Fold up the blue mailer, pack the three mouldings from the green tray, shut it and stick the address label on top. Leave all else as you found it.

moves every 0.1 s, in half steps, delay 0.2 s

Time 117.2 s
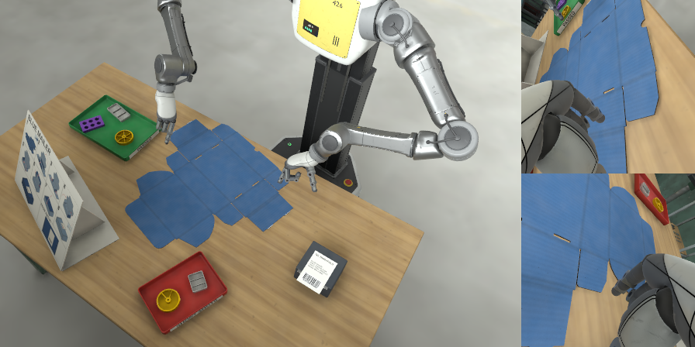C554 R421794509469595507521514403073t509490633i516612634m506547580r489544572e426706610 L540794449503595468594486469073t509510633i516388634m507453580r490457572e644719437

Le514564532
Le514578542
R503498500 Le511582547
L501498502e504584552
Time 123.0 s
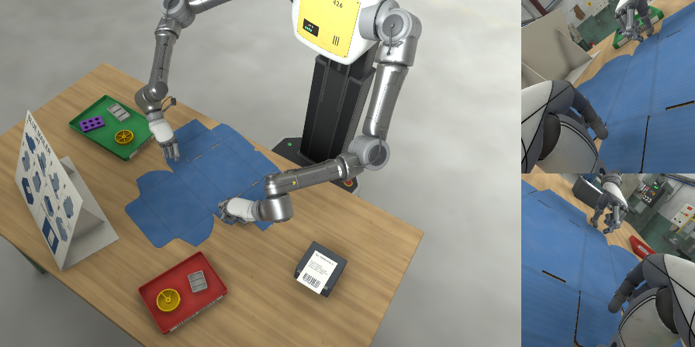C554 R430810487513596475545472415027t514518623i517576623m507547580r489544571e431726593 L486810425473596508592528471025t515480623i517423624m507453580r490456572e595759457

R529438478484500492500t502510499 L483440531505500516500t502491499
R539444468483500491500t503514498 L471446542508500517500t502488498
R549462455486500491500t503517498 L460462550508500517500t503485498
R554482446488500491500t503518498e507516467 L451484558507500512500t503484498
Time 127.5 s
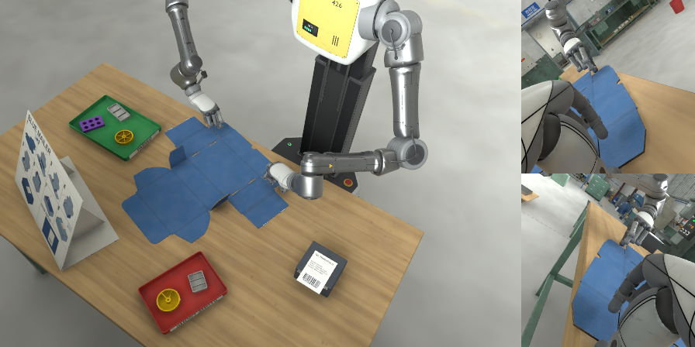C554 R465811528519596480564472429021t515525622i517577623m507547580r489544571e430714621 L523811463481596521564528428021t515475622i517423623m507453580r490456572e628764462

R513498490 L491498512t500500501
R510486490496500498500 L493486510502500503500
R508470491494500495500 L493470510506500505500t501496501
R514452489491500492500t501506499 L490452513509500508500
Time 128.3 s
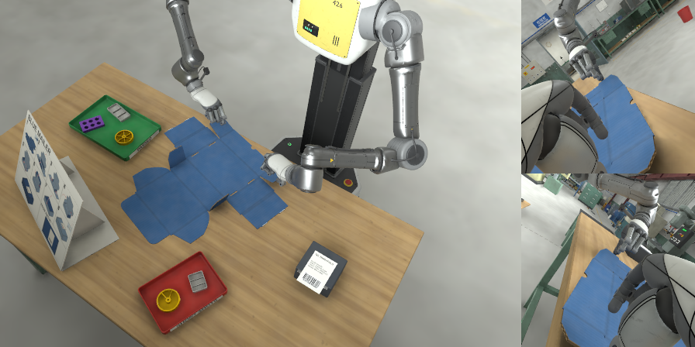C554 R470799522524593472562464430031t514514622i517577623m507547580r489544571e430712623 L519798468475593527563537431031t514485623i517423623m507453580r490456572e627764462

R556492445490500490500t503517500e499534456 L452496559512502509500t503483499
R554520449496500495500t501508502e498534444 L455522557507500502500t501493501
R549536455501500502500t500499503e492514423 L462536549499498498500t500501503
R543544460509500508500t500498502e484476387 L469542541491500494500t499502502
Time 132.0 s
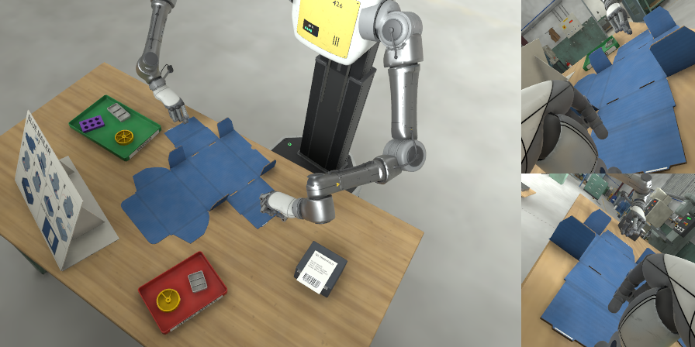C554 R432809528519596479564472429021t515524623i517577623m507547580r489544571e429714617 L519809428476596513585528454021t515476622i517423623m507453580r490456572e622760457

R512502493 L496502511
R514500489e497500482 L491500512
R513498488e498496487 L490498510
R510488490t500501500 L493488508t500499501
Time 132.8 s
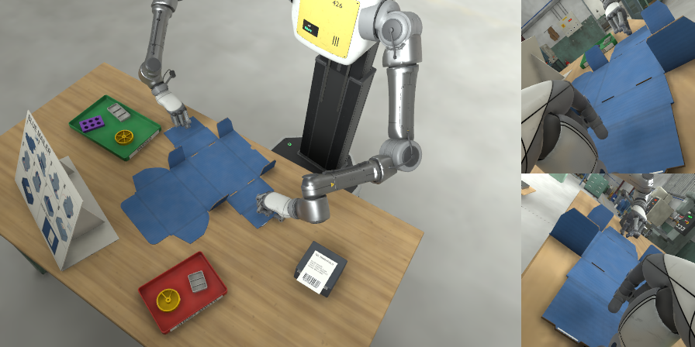C554 R434808525518596480564473428026t514519623i517577623m507547580r489544571e428711616 L516808431476596513585527454027t514481623i517423623m507453580r490456572e621760457

R521462481t502511498 L483462521t502489498
R523466477t502513498 L479466526t502487498
R523474477498500497500t503514498 L481476525502498503500t503486497
R504500499491500492500t503515498 L501502502508500511500t503484497
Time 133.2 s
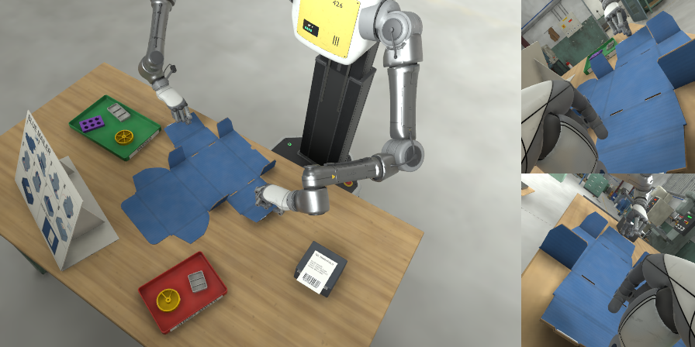C554 R437800523517596480564474428028t514518622i517577623m507547580r489544571e427706616 L514800433476596512585527454028t514482623i517423623m507453580r490456572e621759456

R481528525483498485500t503515499e519566525 L525530476512500519500t503484498
R472544536479498479500e531600527 L532544466514500525500t502487499
R474544535477500480500e535602523 L529542468515500526500
R485528524485502487500t501505500e526568511 L517524479509498518500t501495500
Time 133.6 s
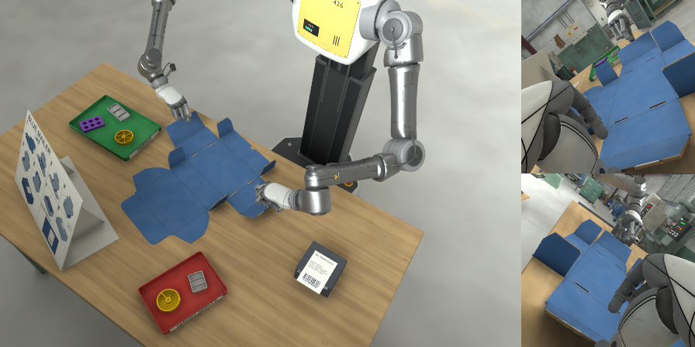C554 R435801525524593473562464431018t516528621i517577623m507547580r489544571e430716621 L516801431468593517582536456017t516472621i517423623m507453580r490456572e623761458

Rt500498501 L508506494503498508500t500502501
Rt499493501 Lt499508502
Rt499491501 Lt498509501
Lt499507501
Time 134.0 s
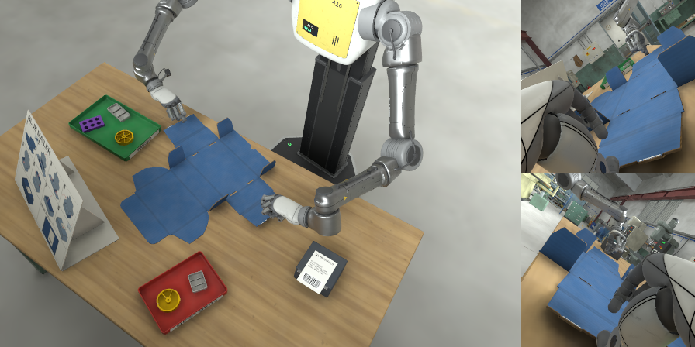C554 R432806528531588465558453434013t517533621i517577623m507547580r489544571e433725623 L518806428458588522578547459012t517467621i517423623m507453580r490456572e623762460

R501498502
hold
R502498503
hold
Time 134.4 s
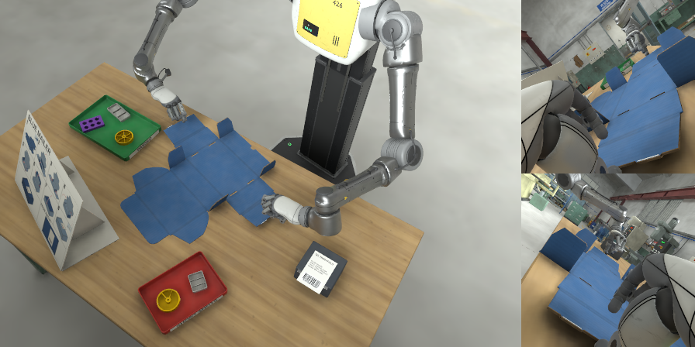C554 R432806528531588465558453434020t516525622i517577623m507547580r489544571e433724623 L518806428458588522578547459020t516475622i517423623m507453580r490456572e623762460

hold
hold
R502510496492500493500e512536489 L502512503504502509500
R501520492486500488500e522564483 L502524509508502514500
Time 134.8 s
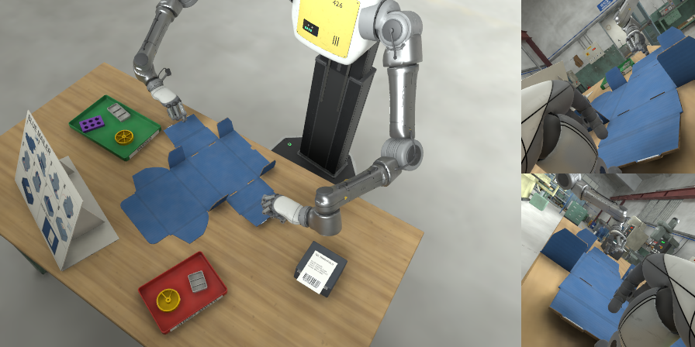C554 R432806529531588465558453434020t516525622i517577623m507547580r489544571e433724623 L519806428458588522578547459021t515475622i517423623m507453580r490456572e623762460

R510518487e522556486 L495518516506500511500
R515506483t500502500i500499500e514532492 L489506518t500498500i500501500
R511504492t501505500i501495500e508520494 L494506512t501495500i501505500
R501504502499500498500t500500501i500495500 L502506499t500499500
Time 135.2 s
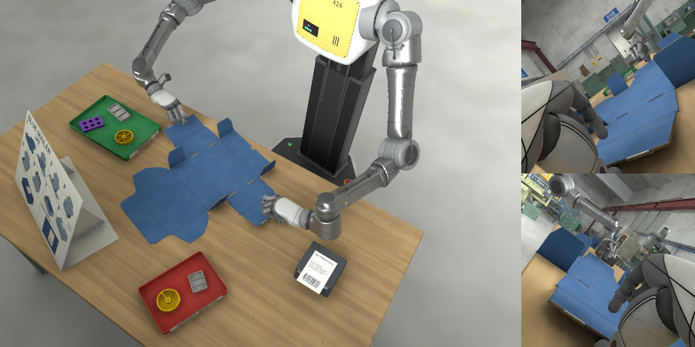C554 R433808526535584460556446437021t515525622i517576623m507547580r489544571e437734621 L517808430452584525574554460021t515475622i517423623m507453580r490456572e621765462

Rt500501500i500499500 L503504498t500499500i500502500
Rt500505499i500496499m500500498r500500498 Lt500496499i500502499m500500499r500500499
Rt501509498i501493498m500500496r500500497 Lt501493498i501505498m500500497r500500497
Rt501507498i501494498r500500497 Lt501493499m500500496
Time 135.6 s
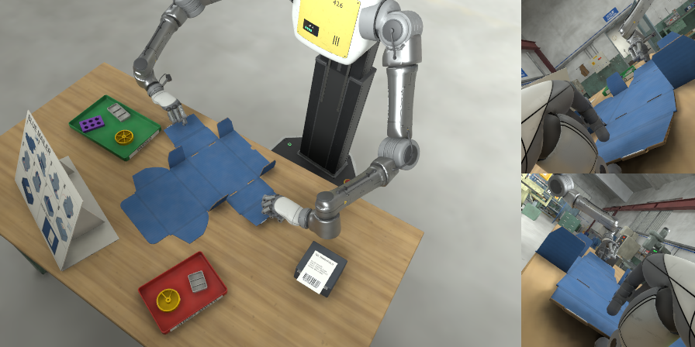C554 R433808526536584460556446437016t516528622i518573623m507547580r489544571e438735622 L518808430453584525574554460016t516472622i518427623m507453580r490456572e621765462

Rt500507498i501494498m500500496r500500497 Lt501493498i501506498r500500497
Rt500504499m500500497r500500497 Lt500495499i500504499m500500497r500500497
Rt500506499i501495499m500500497r500500497 Lt500494499i500505499m500500497r500500497
Rt500505500i501495500m500500497r500500497 Lt500495500i500504500m500500497r500500497
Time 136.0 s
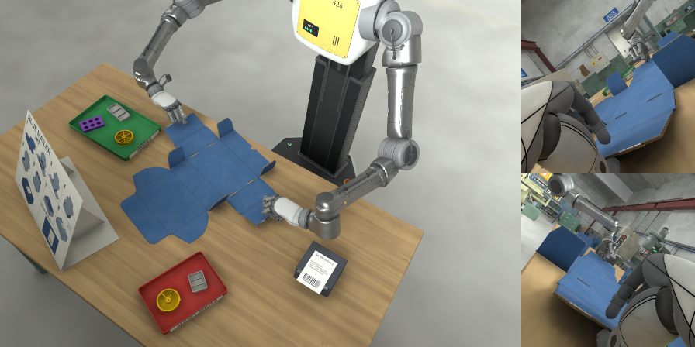C554 R433809526536584459556446437004t517536620i519565621m507547575r489544567e438735622 L518809430453584526574554460005t517465620i519434621m507453576r490456568e621765462

Rt500504500m500500497r500501497 Lt500495500i501504500m500500497r500500497
Rt500505499i501495499m500500497r500501497 Lt500495499i501504499m500500497r500499497
Rt500506499m500500497r500501497 Lt500494499i501505499m500500497r500499497
Rt500506499i500495498m500501498 Lt500494499i500505499m500500497r500499497
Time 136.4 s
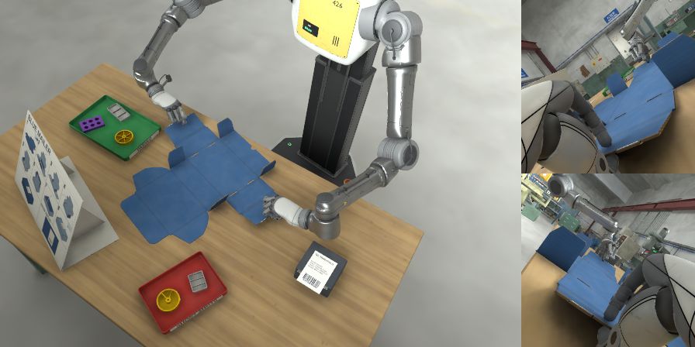C554 R433809526536584459556446437000t518539621i520562622m507547571r489544563e438735622 L517809430452584526574554460000t518461621i519437621m507453572r490456564e621765462

Rt500506499i500494498m500501498r500501498 Lt500495499i500506499m500499497
Rt500506498m500501499 Lt500494498i501506498r499499498
Rt500506498i501494498m500501499r500502499 Lt500493498i501507498m500499499
Rt500507498m500501499 Lt500493498m500499499r500498499
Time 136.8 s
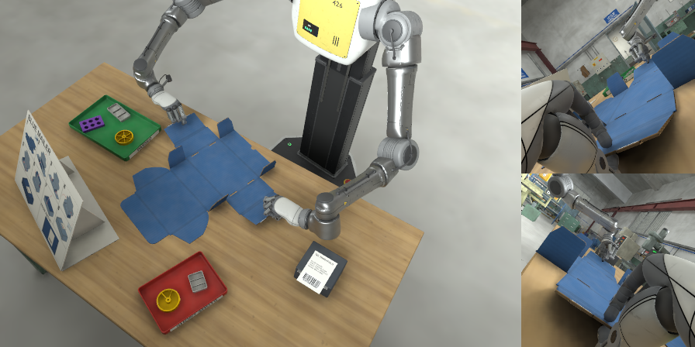C554 R433809526536584459555445437000t518540621i519562622m507548568r489546561e438735622 L517809430452584526574554460000t518461622i519437622m507452568r489455561e621765462

R504494499t500507498i501494498 L501494502t500493498
R510474493t500507498 L494474509500502500500t500492497
R518452484 L486454518
R521442479504500505500t500507498i501494498 L481444522498504497500t500492497i501507497
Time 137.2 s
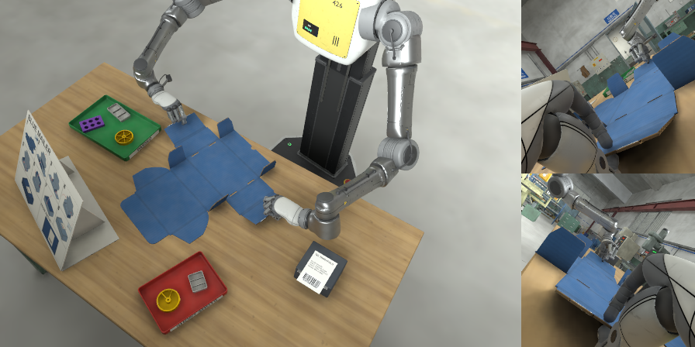C554 R434807525536584459556445437000t518541621i519561622m507548567r489547560e438734622 L517807431452584526574554460000t518460622i519439622m507451567r489453560e621765462

R525446476509500508500t500506498i501494498 L479448526496506491500t500493498
R523454475515500513500t500506498e474442492 L479454526490506480500t500494499
R523460475523500520500t500506498 L479460526484506472500t500495499
R525462473528500524500t500506499 L475462527483506471500t500495499i501505498
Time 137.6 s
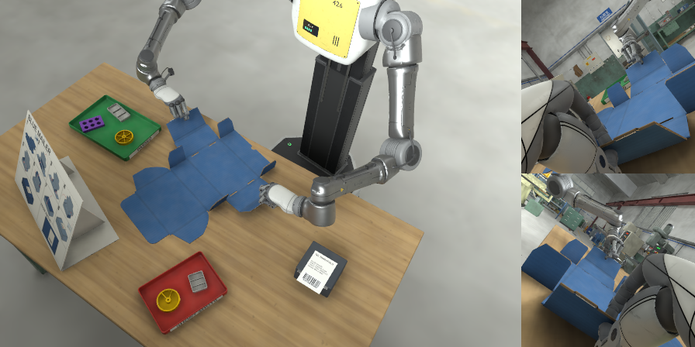C554 R438796520531589465559453434000t519543621i520558622m507548567r489547560e434724624 L513796436460589524576546455000t519457620i519441622m507451567r489453560e622762459

R530462470528500524500t500506499 L475464529481506472500t500495499
R533462467527500525500t500506499i501495498 L471466535480506470500t500494499i501505498
R538464464524500525500t500506498 L468466537481506472500t500494499
R540470460515500516500t500507498i501494497 L466470541488506481500t500494498i501505497
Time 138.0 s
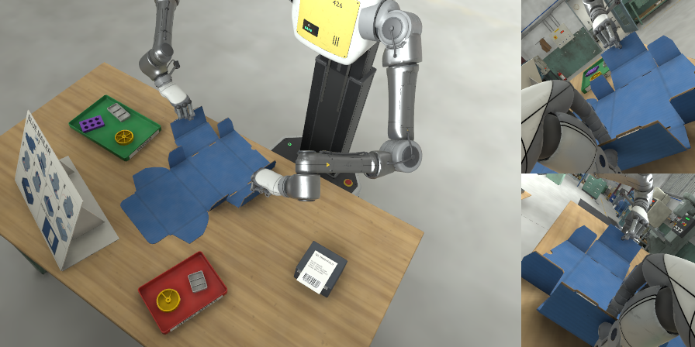C554 R443789515514598485565480427000t518543621i520558622m507548567r489547560e427708617 L508789442483598512582521446000t519457621i520442622m507451567r489453560e616755451

R540476457t500505499i501495498e491488449 L464476545494508492500t500495499i501504498
R538482461t500502500i500498499 L465484544500508500500t500498499i500502499
R535488466498500497500t500500499i500500499 L469488536504506505500t500500499i500500499
R531492471495500494500t500499500i500500499 L473492533505504506500t500501500i500500499
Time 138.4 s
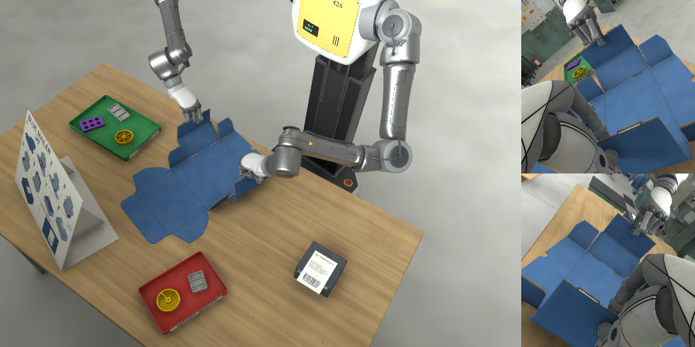C554 R451783506507599492566489425000t518542621i519559623m507548567r489547560e425702608 L500783450492599506580510441000t518458621i520441623m507451567r489453560e606752448

R529494475494500495500t500501500i500499499 L475494529505504506500t500499500
R529496475494498495500t500501500 L478494527506504508500t500499500
R526496475492498493500t500499500i500501499 L478496527507502510500t500501500i500498500
R525498476491500492500t499495500i500505499m500499502r500499502 L481500525507500510500t499506500i499494500m500501503r500501503
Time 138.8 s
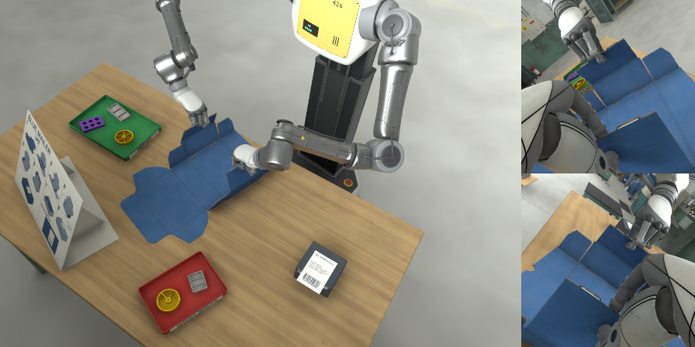C554 R457781500511599488566484426000t518540621i519561623m507548567r489547560e425705604 L494781457488599510577516439000t518460621i519439622m507451567r489453560e602753450

R523502477488502491500t500497500i500502499m500499505r500498504 L481502525508500511500t499504501i499496500m500501505r500502505
R521504479488500491500t499494501i499505500m500499506r500498505 L481504525510500513500t499507501i499494501m500501506r500502505
R521504479488500491500t499495501i499503501m500500506r500499505 L481504522510500513500t499506501i499497501m500500507r500501505
R523504480489500488500t498491501i499506501m500500506r500499505 L485504519510500513500t498509501i499494501m500500506r500501505
